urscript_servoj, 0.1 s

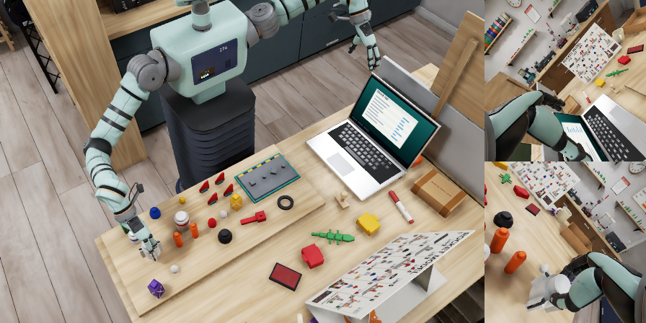R joints 14 56 15 93 86 -90 20, 476 -500 131, 3 0 -100, 100 9 3, 29, tips 12 19 104, 18 60 105, 3 60 105. L joints 96 98 -60 112 124 -97 69, 437 338 405, 0 0 -100, -100 0 0, 81, tips 13 10 103, 18 -89 104, 3 -90 105. Torso joints 316. Base. Camera 1097 -550 1254, -51 32 -80, 56 83 -2
servoj([0.2493, 0.9826, 0.2580, 1.6291, 1.5093, -1.5788, 0.3528]) # right
rq_move(164) # right
set_thumb([0.012, 0.019, 0.104]) # right
set_index([0.018, 0.060, 0.105]) # right
set_middle([0.003, 0.060, 0.105]) # right
servoj([1.6680, 1.7187, -1.0465, 1.9542, 2.1626, -1.6853, 1.2004]) # left
rq_move(0) # left
set_thumb([0.013, 0.010, 0.103]) # left
set_index([0.018, -0.089, 0.104]) # left
set_middle([0.003, -0.090, 0.105]) # left
set_torso([0.316])
set_base([0.000, 0.000, 0.0000])

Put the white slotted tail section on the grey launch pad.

servoj([0.2902, 1.0609, 0.2216, 1.7424, 1.6239, -1.6635, 0.4785]) # right
rq_move(212) # right
set_thumb([0.015, 0.034, 0.100]) # right
set_index([0.018, 0.048, 0.102]) # right
set_middle([0.003, 0.057, 0.104]) # right
servoj([1.6671, 1.7193, -1.0467, 1.9540, 2.1621, -1.6839, 1.1990]) # left
set_base([0.000, 0.000, -0.0001])
